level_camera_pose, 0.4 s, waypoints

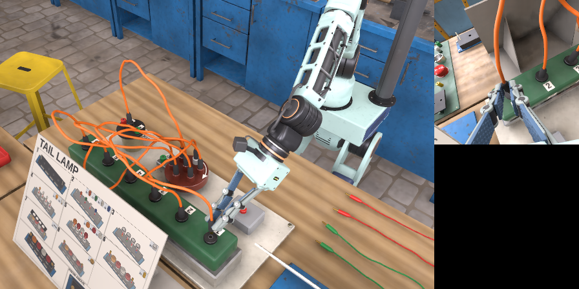R 18 730 550, -58 71 -40, -56 0 83, 14. Base. Camera 905, 2 68 73, 100 -2 0
R505682387442571460444500583014 B500500500

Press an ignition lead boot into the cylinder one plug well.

R504682388441571461444500583000
